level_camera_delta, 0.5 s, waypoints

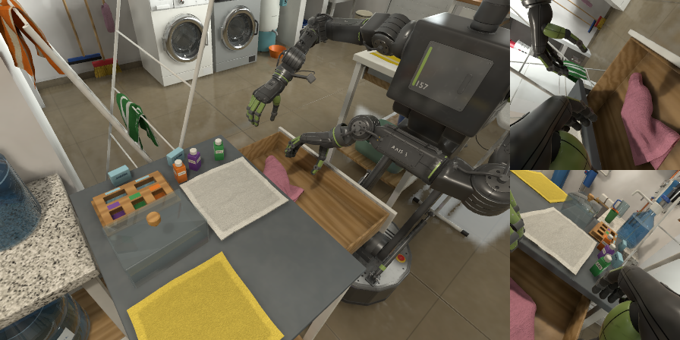R 66 558 828, -10 98 -14, -74 -17 -65, 67, tips 15 6 124, 21 87 125, 4 88 126, -12 88 121, -27 88 110. L 188 590 652, -32 93 -17, 65 8 -75, 75, tips 15 -2 124, 21 -92 125, 4 -92 125, -13 -93 122, -27 -94 107. Base. Camera 1495, 4 70 72, 100 -6 0

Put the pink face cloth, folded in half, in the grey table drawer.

R500500500500500500501t500500500i500500500m500500500l499501499 L474527522491530503501t500500500i500500500m500499500r500500500l500500500 B500500500
